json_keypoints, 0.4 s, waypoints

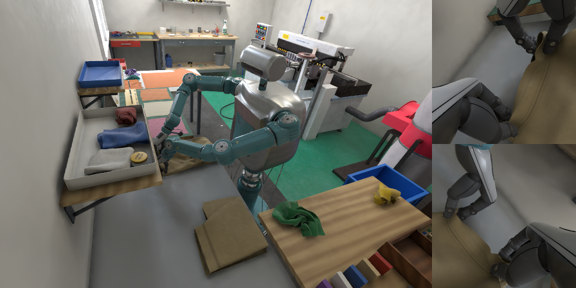R 583 -186 49, 8 3 -100, 94 34 9, 0, tips 20 40 124, 21 56 126, 4 53 125. L 584 -52 19, -17 5 -98, -94 31 17, 1, tips 15 -34 125, 21 -50 126, 5 -49 126. Base. Camera 683 816 860, -35 -73 -59, -92 38 7
{"right": {"points": [573.4, -190.2, 168.4, 573.9, -189.6, 48.0, 592.6, -182.9, 49.8], "thumb": [19.6, 39.6, 123.6], "index": [21.0, 55.6, 126.0], "middle": [4.4, 53.4, 124.6]}, "left": {"points": [604.4, -58.5, 137.4, 574.7, -49.0, 21.1, 594.1, -55.3, 17.5], "thumb": [15.3, -33.8, 125.1], "index": [21.3, -50.2, 125.6], "middle": [4.8, -48.9, 126.4]}, "base": [0.0, 0.0, 0.000]}

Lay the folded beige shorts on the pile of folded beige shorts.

{"right": {"points": [571.1, -189.9, 173.9, 571.6, -189.4, 53.4, 590.4, -182.6, 55.2], "thumb": [19.5, 68.7, 109.3], "index": [19.2, 32.4, 114.6], "middle": [4.6, 45.9, 120.3]}, "left": {"points": [596.3, -56.2, 151.5, 573.0, -48.7, 33.6, 591.8, -55.1, 31.2], "thumb": [19.2, -70.3, 108.1], "index": [18.9, -28.1, 114.4], "middle": [5.0, -35.7, 119.0]}, "base": [-0.4, 0.0, 0.000]}
